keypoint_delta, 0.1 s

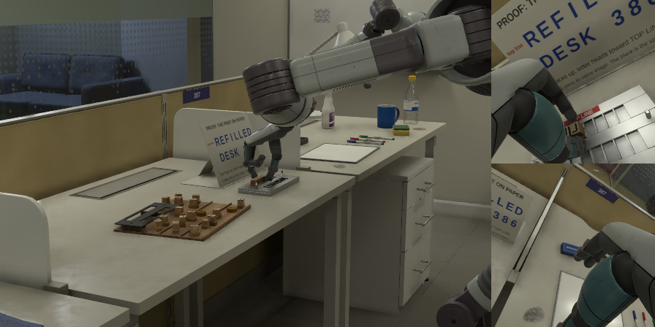R 331 268 2579, 0 100 0, -81 0 59, 119, tips 21 -14 152, 30 130 154, 6 130 155. L 46 514 2313, -1 100 1, 93 2 -37, 14, tips 21 -34 153, 23 -83 155, 8 -54 93. Base. Camera 555, 0 20 98, 100 0 0

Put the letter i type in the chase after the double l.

R500500500i500500500 L499479496t500500500i500500500m500500500 B500500500
